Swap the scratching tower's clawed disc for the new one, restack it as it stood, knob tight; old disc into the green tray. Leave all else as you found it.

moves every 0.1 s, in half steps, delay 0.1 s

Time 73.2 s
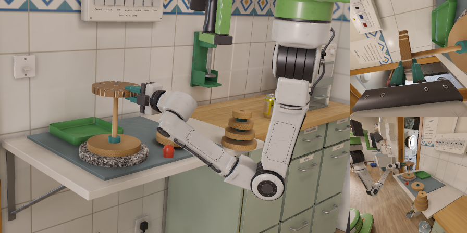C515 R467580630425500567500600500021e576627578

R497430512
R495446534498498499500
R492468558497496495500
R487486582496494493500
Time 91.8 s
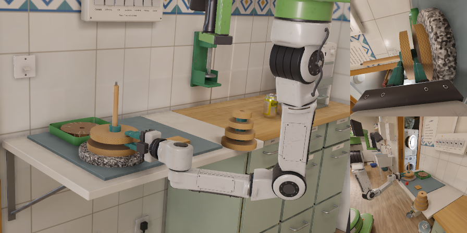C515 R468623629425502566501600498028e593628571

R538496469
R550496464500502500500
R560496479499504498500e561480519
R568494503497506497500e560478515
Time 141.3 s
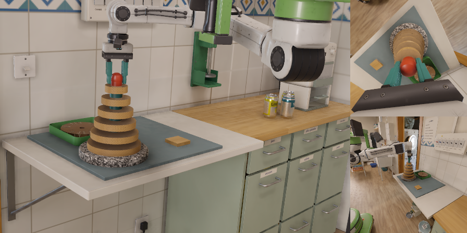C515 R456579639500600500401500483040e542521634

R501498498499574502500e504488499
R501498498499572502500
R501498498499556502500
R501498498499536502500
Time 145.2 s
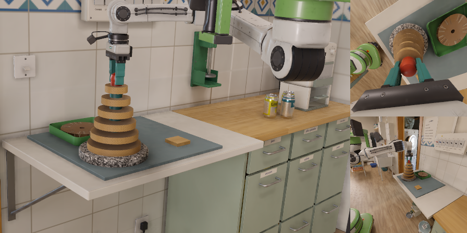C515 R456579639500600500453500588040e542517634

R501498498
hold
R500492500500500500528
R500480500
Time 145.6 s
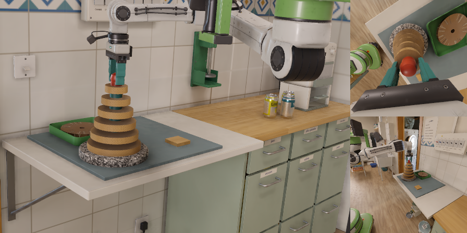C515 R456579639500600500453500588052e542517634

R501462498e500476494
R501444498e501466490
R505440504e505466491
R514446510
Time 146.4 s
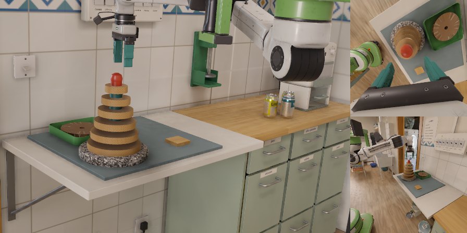C515 R464564645500600500453500588080e551509635

R574500556e567494519
R569498551e560496515
R553498540e547500511
R538500527e531500507
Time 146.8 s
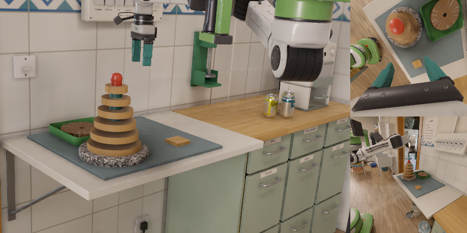C515 R478564656500600500453500588080e564508638

R522500517
hold
hold
hold
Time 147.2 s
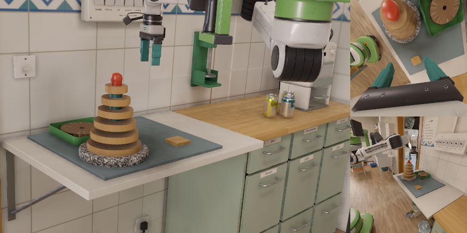C515 R482564658500600500453500588080e566508638

hold
hold
hold
hold
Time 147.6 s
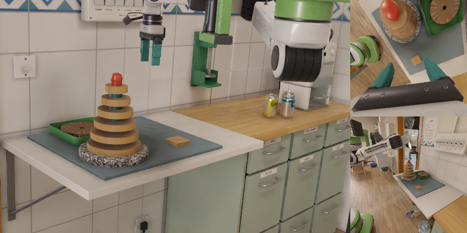C515 R482564659500600500453500588080e566508638

hold
hold
hold
hold
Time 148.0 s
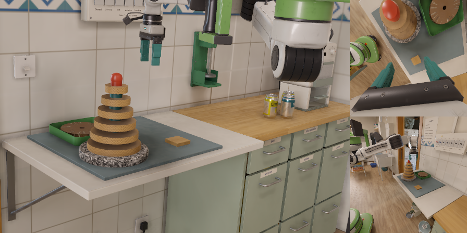C515 R482564659500600500453500588080e566508638

done
